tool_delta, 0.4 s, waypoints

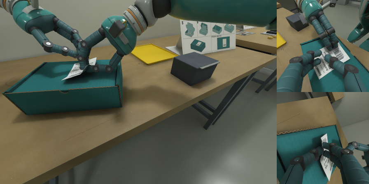R -133 128 259, -77 58 -26, -63 -76 19, 0, tips 0 -6 144, 12 5 146, -12 6 146. L -179 104 305, 75 62 -24, -35 7 -93, 6, tips 0 12 145, 12 -11 147, -12 -11 146. Base. Head 0 40. Camera 235, 0 64 76, 100 0 0

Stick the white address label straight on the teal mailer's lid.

R501501500t500515492i500486493m500483491 L478500529498501506500t500501500i500500500m500500500 B500500500 E499500
